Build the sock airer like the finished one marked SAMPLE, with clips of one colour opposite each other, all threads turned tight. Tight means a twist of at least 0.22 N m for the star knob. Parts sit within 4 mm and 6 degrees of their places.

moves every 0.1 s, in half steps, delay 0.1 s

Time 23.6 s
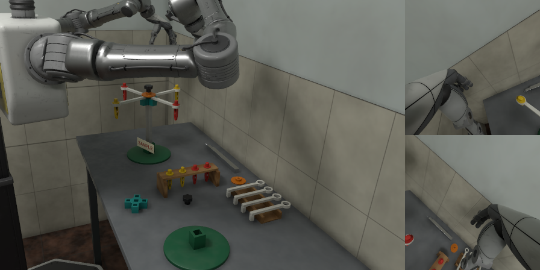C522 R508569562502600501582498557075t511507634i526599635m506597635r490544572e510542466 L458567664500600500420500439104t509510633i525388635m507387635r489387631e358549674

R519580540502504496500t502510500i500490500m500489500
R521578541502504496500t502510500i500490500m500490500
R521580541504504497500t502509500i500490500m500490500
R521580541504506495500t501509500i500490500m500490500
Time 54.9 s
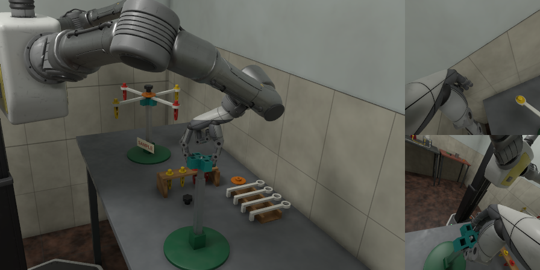C522 R504604464496599488405500531043t514520634i525579635m507580635r489547560e476521414 L458567663500600500420500439104t509510633i525388635m507387635r489387631e358549674

R495512497518500495500t497526493
R498510499513500495500t497526494
R497504501508500497500t497526494
Rt497526494
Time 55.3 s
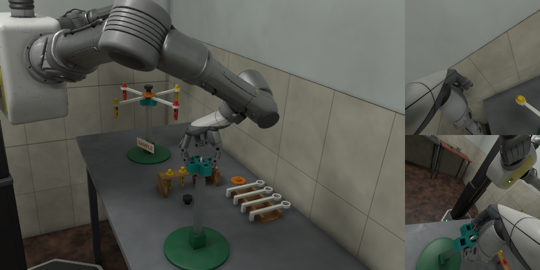C522 R504606464499600498405500531043t514521634i525579635m507580635r489547560e472520412 L458567663500600500420500439104t509510633i525388635m507387635r489387631e358549674

R497498501t497526493
Rt497526493
Rt497526493
Rt497526493
R496502500t497526494
R496512498499496497500t496526494
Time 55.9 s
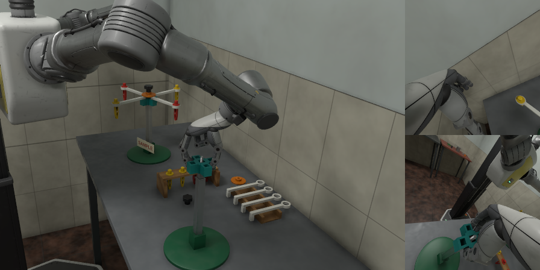C522 R504606464499600499405500531042t514521634i525579635m507580635r489547560e472520412 L458567663500600500420500439104t509510633i525388635m507387635r489387631e358549673

R496518498499494497500t496526494
R497518501501494498500t496526493
R497514501501494498500t498513497i500494499m500494498
R496508500500496500500t500501500i500500501m500499500
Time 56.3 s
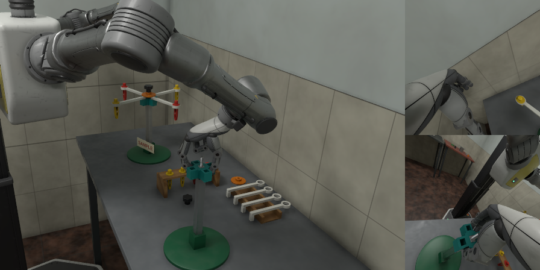C522 R504610464501600499404501527043t514520634i525579635m507580635r489547560e473521412 L458567663500600500420500439104t509510633i525388635m507387635r489387631e358549673

R496502500t500499500i500501500m500501500
R498500499500498500500
Ri500501500m499501500
Rt500499500i500501500m499501500
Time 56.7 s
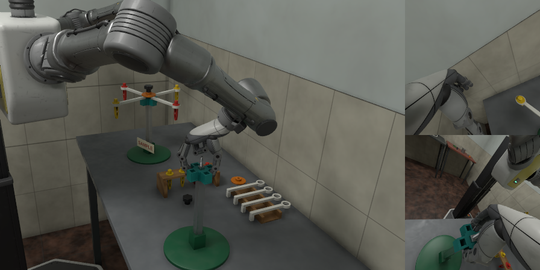C522 R504612464500600499403500525047t513518634i525581635m507582635r489547560e474521413 L458567663500600500420500439104t509510633i525388635m507387635r489387631e358549674

Rt499496500i500505500m500505500r500500501
Rt499492500i500510500m500509500r500498505
Rt499494500r500497507
Rt500497500i500504500m500503500r500498507
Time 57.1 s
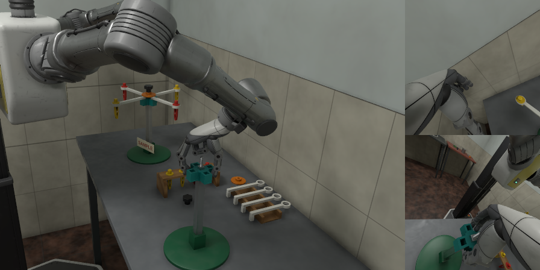C522 R504612464500600499403500525060t512513634i525588636m507589635r489545563e474521413 L458567663500600500420500439104t509510633i525388635m507387635r489387631e358549674

Rr500499506
R496482500t501506500i500496500m500496500r500500504
R496454500t501509500i500493500m500493500
R498430504t502511500i500490500m500490500
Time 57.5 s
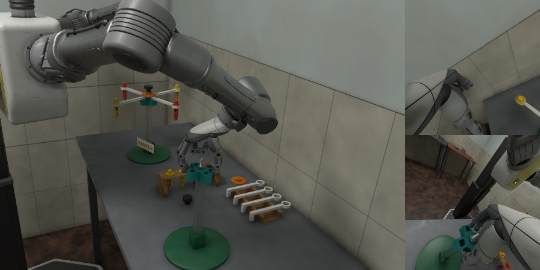C522 R504607464500600499403501525054t513516634i525587636m507586635r489544571e472520412 L459567663500600500420500439104t509510633i525388635m507387635r489387631e358549673

R498414508500502500500t502510500i500490500m500490500e483496490
R506428520500508500500t502509500i500490500m500490500
R519464540500514500500t501508500i500494500m500495500
R532506564499520502500t500502500i500494500m500495500
